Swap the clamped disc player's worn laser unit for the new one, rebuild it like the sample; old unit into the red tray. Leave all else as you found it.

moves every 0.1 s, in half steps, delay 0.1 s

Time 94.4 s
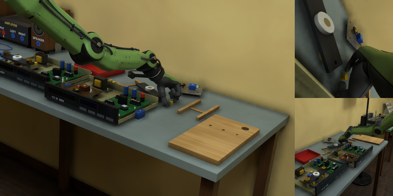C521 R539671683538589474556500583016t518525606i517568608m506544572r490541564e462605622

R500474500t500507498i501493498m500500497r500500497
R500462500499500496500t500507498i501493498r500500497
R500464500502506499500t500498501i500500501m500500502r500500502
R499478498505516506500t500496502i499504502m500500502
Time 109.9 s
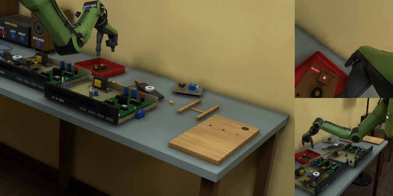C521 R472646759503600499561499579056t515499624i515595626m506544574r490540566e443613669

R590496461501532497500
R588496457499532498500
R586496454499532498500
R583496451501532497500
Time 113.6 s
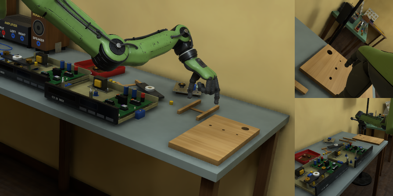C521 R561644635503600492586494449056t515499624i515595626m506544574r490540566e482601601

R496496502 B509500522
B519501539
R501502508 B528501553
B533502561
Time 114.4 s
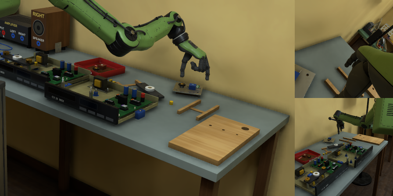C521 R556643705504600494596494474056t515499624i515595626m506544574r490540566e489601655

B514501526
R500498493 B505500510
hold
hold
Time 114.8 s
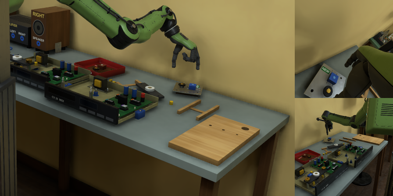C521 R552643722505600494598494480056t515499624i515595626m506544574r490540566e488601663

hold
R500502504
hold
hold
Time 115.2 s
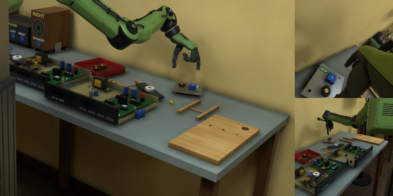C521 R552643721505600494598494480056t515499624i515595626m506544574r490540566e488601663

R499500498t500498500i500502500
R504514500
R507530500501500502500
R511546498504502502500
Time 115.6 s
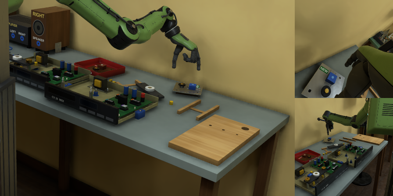C521 R552644721505600494598494480058t515497624i515597626m506544574r490540566e488601664

R512556497505502504500
R509552499505502504500
R504542500505500501500
R502534499503500501500
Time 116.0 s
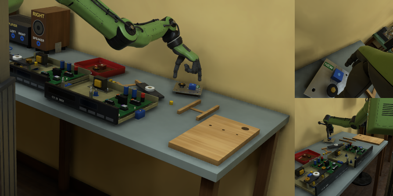C521 R555656721501600498598498479059t515496624i515597626m506544574r490540566e486602666

R499528498501500502500
R500518500503500501500
R500514500
hold
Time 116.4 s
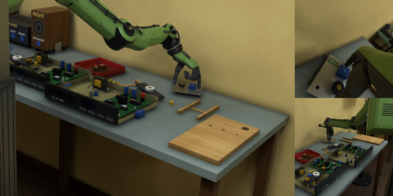C521 R555662721501600500598499479059t515496624i515597626m506544574r490540566e485603667

hold
hold
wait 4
Rt500508500i500493500
Rt500512500i500489500
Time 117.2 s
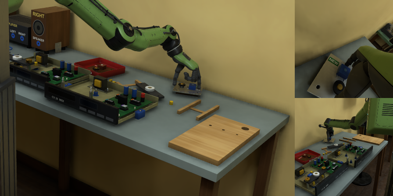C521 R555662721501600500598499479058t515497624i515597626m506544574r490540566e485603667

Rt500511500i500490500
Rt500501500i500501500
Rt501508501i501493501m500500498r500500498
Rt501517500i501483500m500500497r500500497
Rt501522499i502478499m500500497r500500497
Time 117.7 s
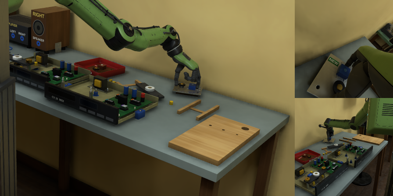C521 R555662721501600500598499479046t515506625i515589626m506544573r490540564e485603667

Ri501479499m500500497r500500497
R500496500t501523498i501478498m500500497r500500497
R500488500m500500497r500500497
R500478500497500499500m500500497r500500497
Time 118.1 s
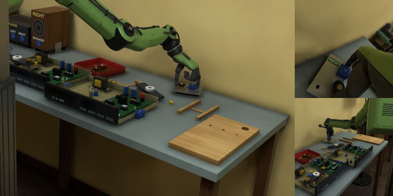C521 R555662721501600500598499479045t515506625i515588626m506544569r490540561e485603666

R500468500496500498500
R498458501m500500497r500501497
R497448499495500496500
R498446501m500500497
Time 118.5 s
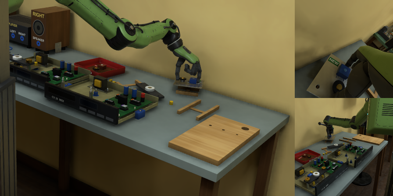C521 R555655721502600497598497479045t515506625i514588626m506544566r490541558e486602666

R498454501496500498500m500501498r500501499
R489470509497496499500
R472486519500490500500
R452494532500482500500m500501499r500501499
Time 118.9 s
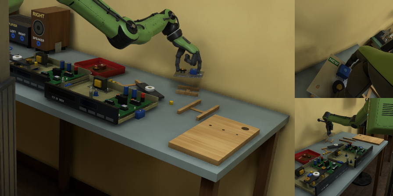C521 R552646723504600495598495483045t515506625i514588626m506545563r490542556e488601664

R432496542501474502500
R418496543501472502500
R412496540501470502500
R410496534501470502500
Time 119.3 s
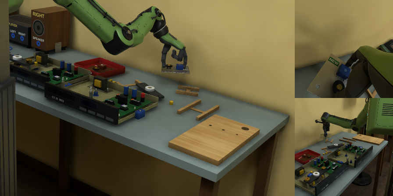C521 R536645731504600497600496504045t515506625i514588626m506546563r490543555e483607662

R409496527502470503500
R408496521501470502500
R406496515501470502500
R404496507499470503500
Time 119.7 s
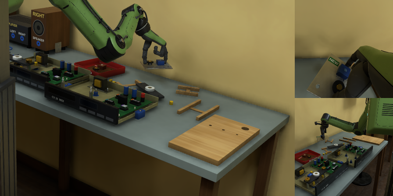C521 R515644736503600499596497526045t515506625i514588626m506546563r490543555e477614658

R404496500499470503500
R403498494500470504500
R406498487500470504500
R408498479499470503500
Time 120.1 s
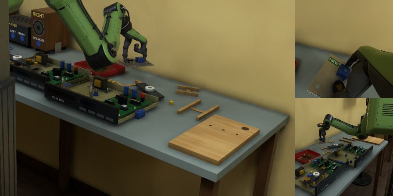C521 R495644734502600499588499548045t515506625i514588626m506546563r490543555e469620652

R408496472499470503500
R418496470499474503500
R435498474499480503500
R459500483501488502500
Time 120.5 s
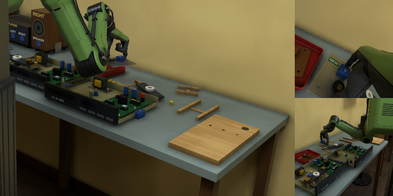C521 R478643727501600500577500564045t515506625i514588626m506546563r490543555e462624644

R482500494501494502500
hold
R498500501
hold
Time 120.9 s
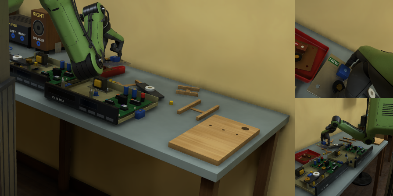C521 R476643727500600500575500566045t515506625i514588626m506546563r490543555e461625642

B499500496
Rt499522498i502477499 B496500484
B492500467
R501498497500500500500 B488501451
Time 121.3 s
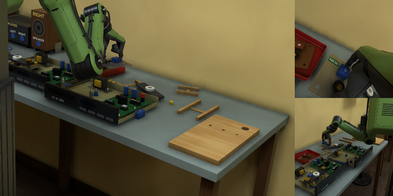C521 R478643723500600500577500563046t515506625i515588626m506546563r490543555e461625640

R501498494 B485501440
B483501434
B483501433
Rt502522498 B484501437
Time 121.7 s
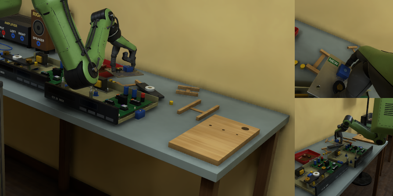C521 R492643692500600500589500546045t513506625i515588626m506546563r490543555e458625614

B486501445
B489501457
B493500473
R500498503 B496500491
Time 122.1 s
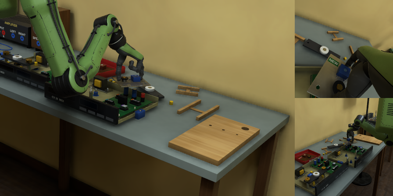C521 R497643671500600500594500533045t514506625i515588626m506546563r490543555e453625599

R501498506 B491500509
B478500527
B462499545
R493494492 B451498558
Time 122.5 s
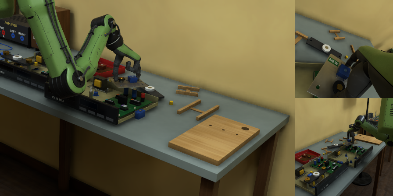C521 R490643673500600499592501540045t514506625i515588626m506546563r490543555e449625597

R494494495 B446497563
Rt503522498 B448497561
B455498553
B466498539
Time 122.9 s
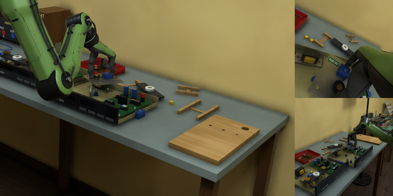C521 R467643673500600500583500556045t516506625i515588626m506546563r490543555e442625591

B481499522
hold
R502504503
hold
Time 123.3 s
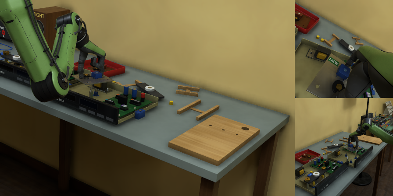C521 R463643672500600500581500559045t516506625i515588626m506546563r490543555e441625590

R499498498
hold
hold
hold
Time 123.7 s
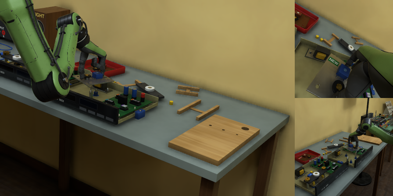C521 R463643672500600500581500559045t516506625i515588626m506546563r490543555e441625590

hold
Rt500522498
hold
R494498502500496500500
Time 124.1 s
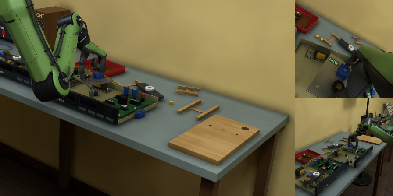C521 R463643672500600500581500559045t516506625i515588626m506546563r490543555e441625590

R488500507502490499500
R481500512500482497500
R474500515500476497500
R466500518502474496500
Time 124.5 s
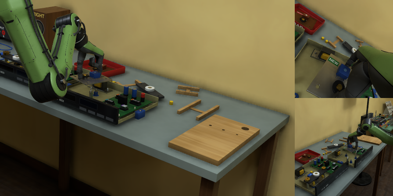C521 R460643674502600500575499566045t515506625i515588626m506546563r490543555e439626590

R464502519501472494500
R468512517499474496500
R475528513500480497500
R486538508500488500500
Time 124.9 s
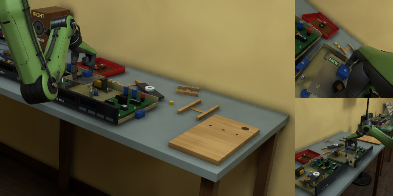C521 R453646678505600501559496581045t515506625i515588626m506546563r490543555e430629590

R492536503
R497532500501498502500
R500524500501500502500
R500514500
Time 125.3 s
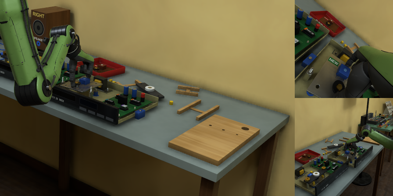C521 R452653678504600501557497582045t515506625i515588626m506546563r490543555e428630588

hold
hold
hold
R498506501
R498512501500502503500
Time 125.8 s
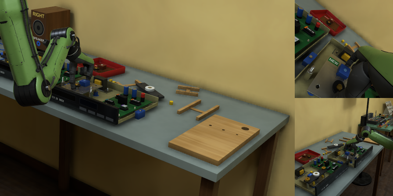C521 R452654678504600501557497582045t515506625i515588626m506546563r490543555e428630588

R500514500
R500514500
R500516500
R500514500
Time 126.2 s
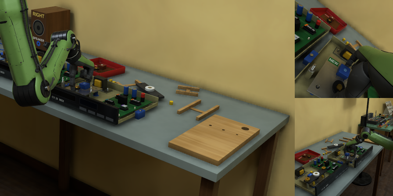C521 R452657679502600501558498582045t515506625i515588626m506546563r490543555e427630587

R500506500500500500500
hold
hold
hold
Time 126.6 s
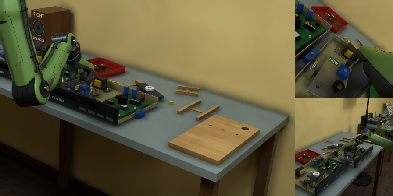C521 R452659679502600501558498582045t515506625i515588626m506546563r490543555e427630587

hold
R499502498500500500500t500511500i501488500
Rt500499500i500499500
Rt500498500i500501500
R500500500t500497500i500502500
Rt500497500i500503500
Rt500494500i500505500m500499503r500499503
